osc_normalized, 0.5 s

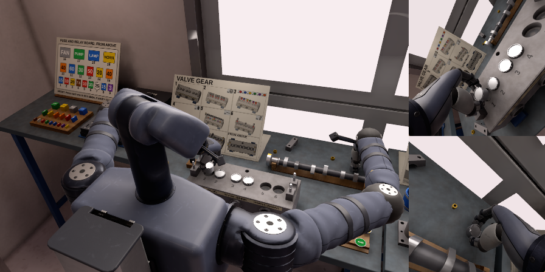R 737 -365 26, 0 0 -100, 100 2 0, 28, tips 14 25 124, 23 67 125, 5 67 126, -10 43 56, -22 42 51. L 435 86 137, 7 27 -96, -97 25 0, 28, tips 15 -26 124, 24 -69 125, 7 -68 125, -10 -43 56, -22 -42 51. Base. Camera -323 -330 874, 71 39 -58, 43 -90 -8

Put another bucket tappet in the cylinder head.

[0.000, 0.000, 0.000, 0.000, 0.000, 0.000, 0.73, 0.000, 0.000, 0.000, 0.000, 0.000, 0.000, 0.000, 0.000, 0.000, 0.000, 0.000, 0.000, 0.000, 0.000, 0.000, -0.005, -0.001, -0.080, -0.012, 0.005, 0.000, 0.73, 0.000, 0.000, 0.000, 0.000, 0.000, 0.000, 0.000, 0.000, 0.000, 0.000, 0.000, 0.000, 0.000, 0.000, 0.000, 0.000, 0.000, 0.000]
